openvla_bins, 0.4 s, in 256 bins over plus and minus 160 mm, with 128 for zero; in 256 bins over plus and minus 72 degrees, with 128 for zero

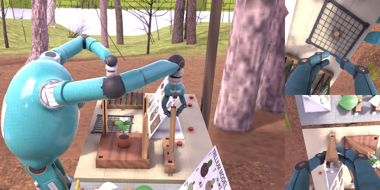R 136 80 1478, -2 92 40, -100 -2 0, 17, tips 0 -18 145, 12 16 146, -12 16 147. L -184 19 2004, -2 92 39, -91 15 -39, 15, tips 0 17 146, 12 -15 147, -12 -15 147. Base. Camera 974, 2 -91 -40

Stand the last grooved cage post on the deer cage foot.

92 60 143 128 128 128 4 128 128 128 128 128 128 128 128 128 128 128 128 128 128 128 31 128 128 128 128 128 128 128 128 128 128 128 128
